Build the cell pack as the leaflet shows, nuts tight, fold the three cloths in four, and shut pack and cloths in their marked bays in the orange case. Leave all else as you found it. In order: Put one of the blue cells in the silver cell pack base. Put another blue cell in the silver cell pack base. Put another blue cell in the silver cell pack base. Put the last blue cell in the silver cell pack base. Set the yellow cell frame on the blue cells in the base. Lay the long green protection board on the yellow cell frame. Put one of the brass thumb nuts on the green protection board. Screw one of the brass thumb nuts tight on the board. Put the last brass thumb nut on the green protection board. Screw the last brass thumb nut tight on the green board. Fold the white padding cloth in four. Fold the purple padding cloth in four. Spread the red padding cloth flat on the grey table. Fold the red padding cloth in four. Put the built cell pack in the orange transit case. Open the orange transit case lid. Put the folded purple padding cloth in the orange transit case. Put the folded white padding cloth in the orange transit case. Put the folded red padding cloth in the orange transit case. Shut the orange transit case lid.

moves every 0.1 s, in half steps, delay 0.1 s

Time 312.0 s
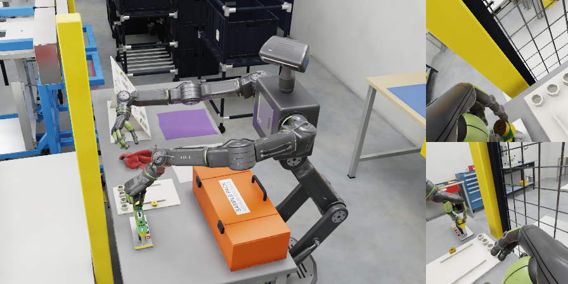C534 R421783661555566448439488422040t515519625i524574625m507574625r490540566l478539559e482752719 L437793583500600500596500529003t503467625i527443626m506456570r490459563l478459556e529724562

Lt495502500i505498500
Lt497503500i503497500
Lt503506500i497494500
Lt511508500i489492500
Lt516508500i485493500
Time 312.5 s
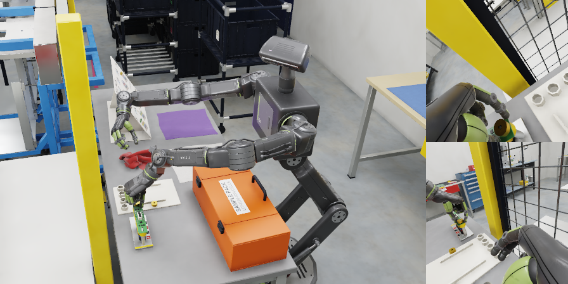C534 R421783661555566448439489421040t515519625i524574625m507574625r490540566l478539559e482752719 L437794583500600500596500529009t501471625i529439626m506456570r490459563l478459556e529724562

Lt513504499i488497499
Lt507497499i494504499
Lt503490498i500510498
Lt501487498i501513498
Lt498489498
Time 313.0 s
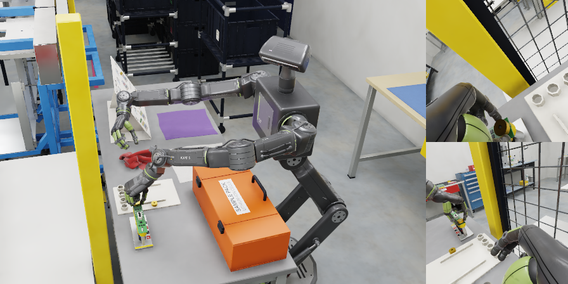C534 R421783661555566448439489421040t515519625i524574625m507574625r490540566l478539559e482752719 L437794583500600500596500529012t516473624i516437625m507456570r490459563l478459556e529724562

L502498501i502511497
Lt497489498i503511497
Lt496488498i504511497
Lt496487498i505511497
Lt496486498i505512497
Lt497486498i504513497
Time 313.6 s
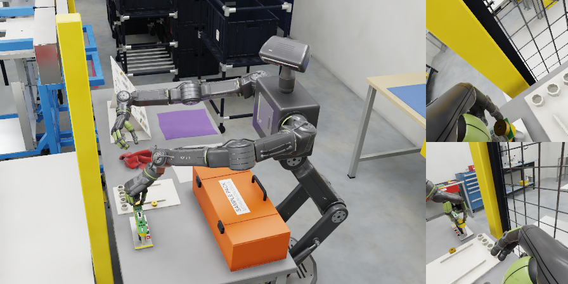C534 R421783661555566448439489422040t515519625i524574625m507574625r490540566l478539559e482752719 L437793583500600500596500529010t511472625i519438626m506456570r490459563l478459556e529724562

Lt499486498i502514496
Lt501486498
Lt496498500i503502500
Lt495501500i504499500
Lt496503500i504497500
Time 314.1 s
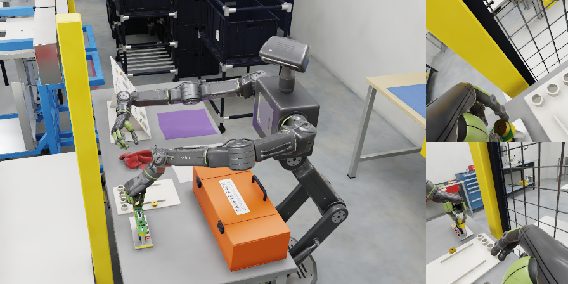C534 R421783661555566448439489422040t515519625i524574625m507574625r490540566l478539559e482752719 L437793583500600500596500529002t502467625i528443626m506456570r490459563l478459556e529724562

Lt501505500i500495500
Lt508508500i492492500
Lt515508500i486492500
Lt515506500i486495500
Lt510500499i492501499
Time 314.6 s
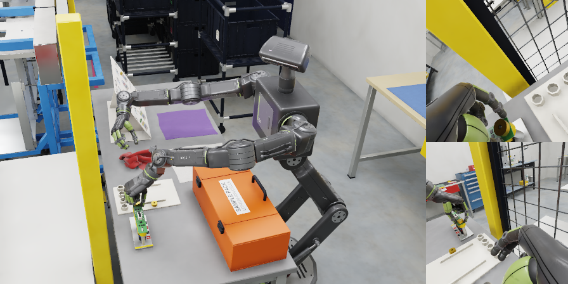C534 R421783661555566448439489421040t515519625i524574625m507574625r490540566l478539559e482752719 L437794583500600500596500529014t507474625i524435626m506456570r490459563l478459556e529724562

Lt504493499i497508499
Lt501488498i500513498
Lt498488498i501512498
Li502511497
Lt497489498i503511497
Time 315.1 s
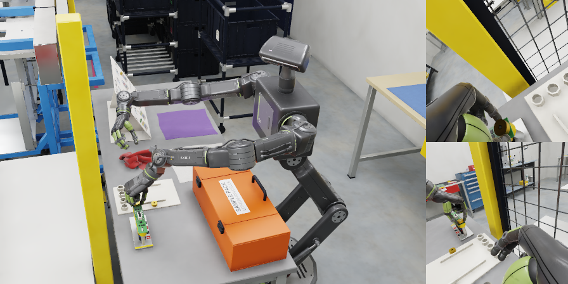C534 R421783661555566448439489422040t515519625i524574625m507574625r490540566l478539559e482752719 L437794583500600500596500529011t516473624i515438626m507456570r490459563l478459556e529724562

Lt497489498i504511497
Lt496488498i505511497
Lt496487497i505512496
Lt497486498i504513496
Lt498486498i502513496
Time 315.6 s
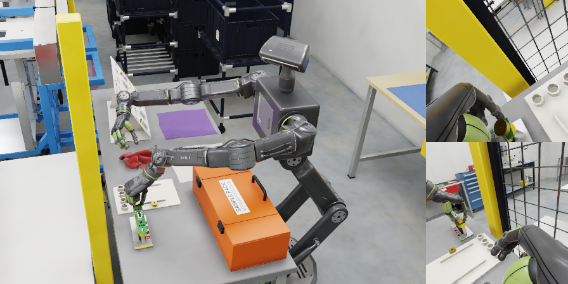C534 R421783661555566448439489422040t515519625i524574625m507574625r490540566l478539559e482752719 L437793583500600500596500529009t509471625i522439626m506456570r490459563l478459556e529724562

Lt500486499i500513497
Lt496497500i503503500
Lt495500500i503500500
Lt495502500i504498500
Lt498503500i501497500
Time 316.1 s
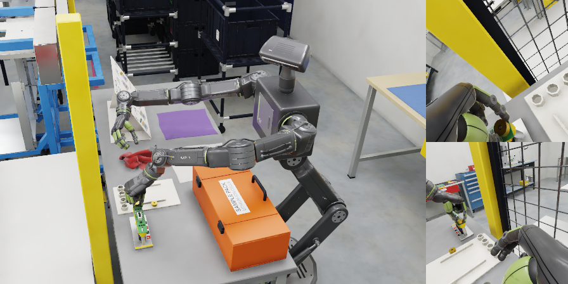C534 R421783661555566448439489422040t515519625i524574625m507574625r490540566l478539559e482752719 L437793583500600500596500529003t501468625i529443626m506456570r490459563l478459556e529724562

Lt505507500i495493500
Lt512508500i488492500
Lt516507500i485494500
Lt512502499i489499499
Lt507495499i496505499
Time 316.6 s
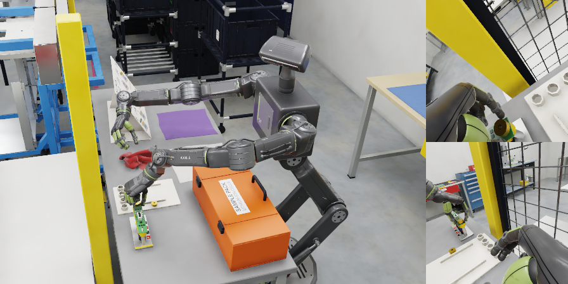C534 R421783661555566448439489421040t515519625i524574625m507574625r490540566l478539559e482752719 L437794583500600500596500529016t510476625i520434626m506456570r490459563l478459556e529724562

Lt502489498i500511498
Lt501488498i502512498
Lt498489498i502511498
Lt497490498i502511497
Lt497489498i503511497
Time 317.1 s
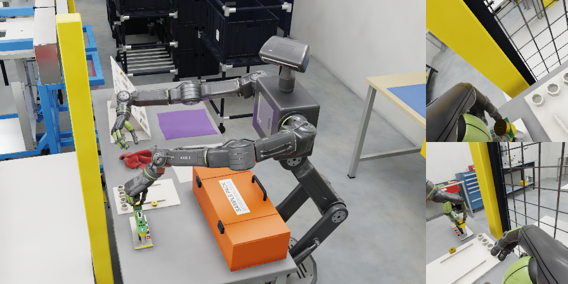C534 R421783661555566448439489422040t515519625i524574625m507574625r490540566l478539559e482752719 L437794583500600500596500529011t515473625i516438626m507456570r490459563l478459556e529724562

Lt496488497i504511496
Lt495487498i505512497
Lt495486498i504512497
Lt496486498i503513497
Lt499486498i502513496
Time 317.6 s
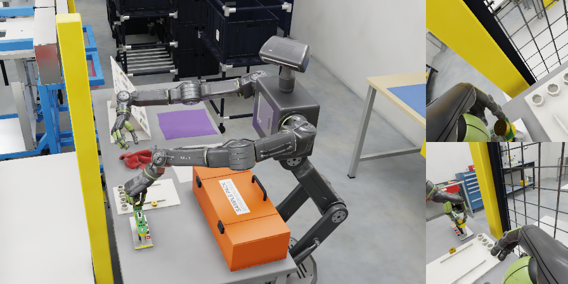C534 R421783661555566448439489422040t515519625i524574625m507574625r490540566l478539559e482752719 L437793583500600500596500529008t507470625i523440626m506456570r490459563l478459556e529724562

Lt500486498i500513496
Lt495498500i503502500
Lt493501500i504499500
Lt495503500i503497500
Lt502506499i498495499
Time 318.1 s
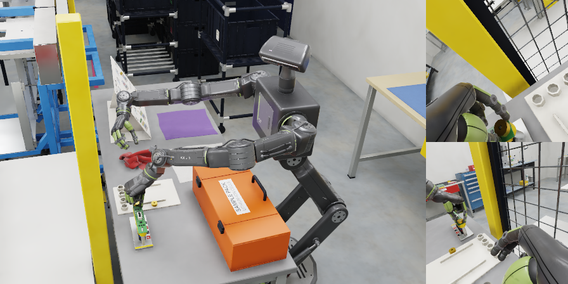C534 R421783661555566448439489422040t515519625i524574625m507574625r490540566l478539559e482752719 L437794583500600500596500529004t499468625i531442626m506456570r490459563l478459556e529724562

L502498501t510508500i491492500
Lt516508500i486493500
Lt514504499i487496500
Lt509498499i493502499
Lt503491498i498509498
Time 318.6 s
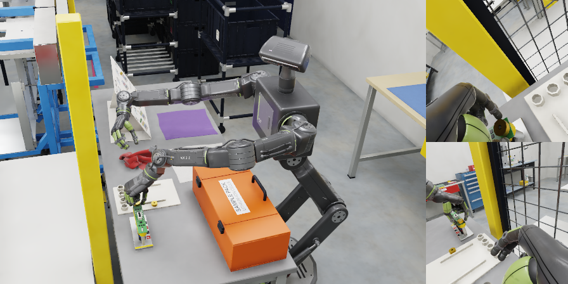C534 R421783661555566448439489421040t515519625i524574625m507574625r490540566l478539559e482752719 L437794583500600500596500529016t515476625i516434625m506456570r490459563l478459556e529724562

Lt501488498i501513498
Lt498489498i502511498
hold
Lt497489498i503511497
Lt496489498i503511497
Lt495488498i504511497
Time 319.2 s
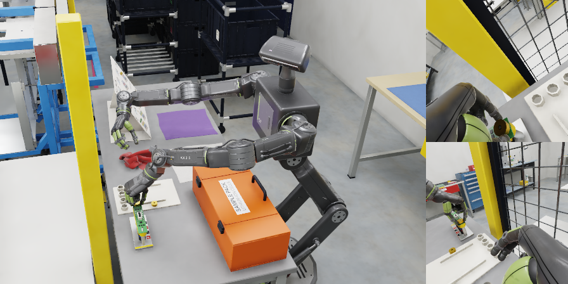C534 R421783661555566448439489422040t515519625i524574625m507574625r490540566l478539559e482752719 L437794583500600500596500529011t514473624i517438626m507456570r490459563l478459556e529724562

Lt495487498i505512497
Lt496486498i505513497
Lt497485498i503513497
Li500513496
Lt494496499i502503499
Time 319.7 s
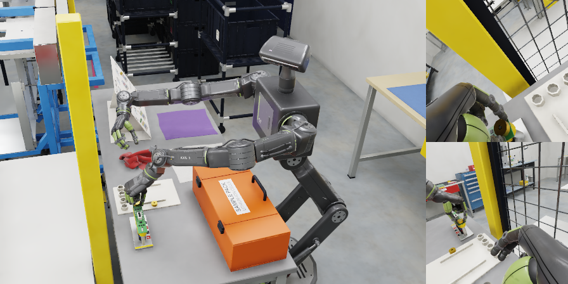C534 R421783661555566448439489422040t515519625i524574625m507574625r490540566l478539559e482752719 L437794583500600500596500529006t507470625i527441626m506456570r490459563l478459556e529724562

Lt492499499i503500499
Lt493500499i504497500
Lt499503500i501495500
Lt507507500i494493500
Lt514508500i487492500
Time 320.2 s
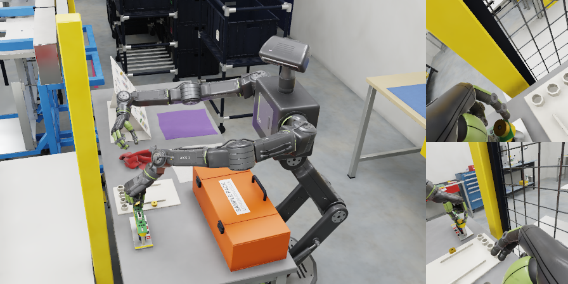C534 R421783661555566448439489422040t515519625i524574625m507574625r490540566l478539559e482752719 L437794583500600500596500529006t499469624i531441625m506456570r490459563l478459556e529724562

Lt515506500i485494500
Lt511501500i490500500
Lt505494499i496507499
Lt502488498i501512498
Lt501488498i502512498
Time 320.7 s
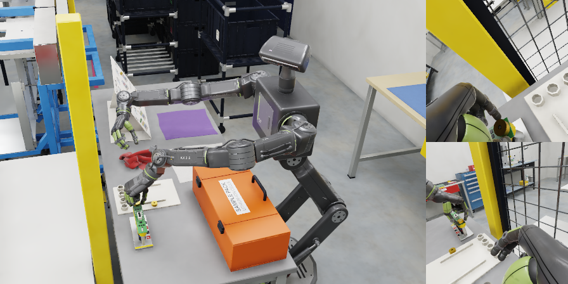C534 R421783661555566448439489421040t515519625i524574625m507574625r490540566l478539559e482752719 L437794583500600500596500529014t516475625i515435625m507456570r490459563l478459556e529724562

Lt498490498
Lt497490498i502510497
Lt496489498i503510497
Lt495488498i504511497
Lt494487498i505511497
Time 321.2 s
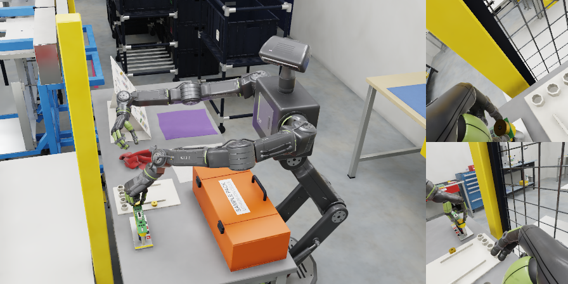C534 R421783661555566448439489422040t515519625i524574625m507574625r490540566l478539559e482752719 L437794583500600500596500529011t515473625i517438626m507456570r490459563l478459556e529724562

Lt494486498i505512497
Lt495485498i504513497
Li501514496
Lt498485497
Lt492497499i503500500
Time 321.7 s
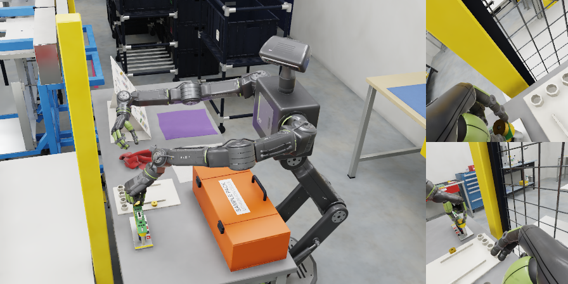C534 R421783662555566448439488422040t515519625i524574625m507574625r490540566l478539559e482752719 L437793583500600500596500529006t507470626i527443626m506456570r490459563l478459556e529724562

Lt491499499i505498500
Lt493500499i503496500
Lt502505499i497493500
Lt511508499i490492500
Lt516508500i485493500
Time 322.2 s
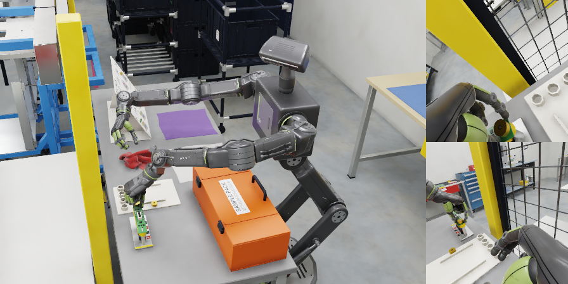C534 R421783661555566448439489421040t515519625i524574625m507574625r490540566l478539559e482752719 L437794583500600500596500529009t501471625i529438625m506456570r490459563l478459556e529724562

Lt513504500i488498500
Lt507497499i494504499
Lt503490498i500510498
Lt501487498i501513498
Lt498489498i501511498
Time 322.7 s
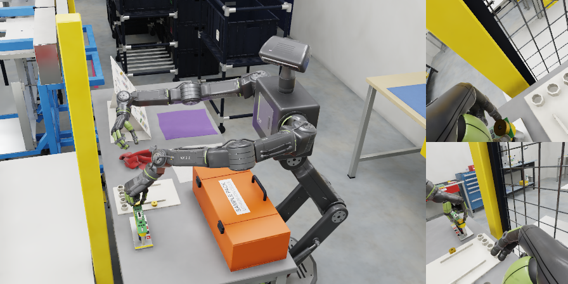C534 R421783661555566448439489422040t515519625i524574625m507574625r490540566l478539559e482752719 L437794583500600500596500529012t516474624i516437625m507456570r490459563l478459556e529724562

Li502510497
Lt497489498i503511497
Lt496488498i504511497
Lt496487498i505511497
Lt495486498i505512497
Lt496486498i504513497
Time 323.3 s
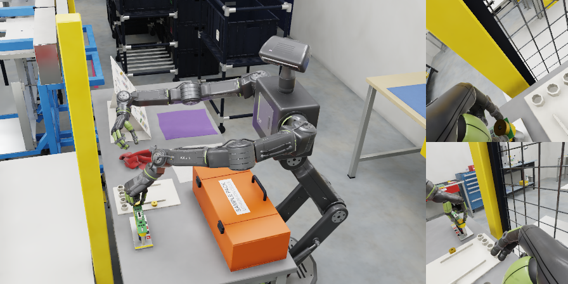C534 R421783661555566448439489422040t515519625i524574625m507574625r490540566l478539559e482752719 L437794583500600500596500529010t512472625i519438626m506455570r490459563l478459556e529724562

Lt496485498i502513497
Li500513496
Lt493496499i504502500
Lt491498499i505499500
Lt492499499i504497500
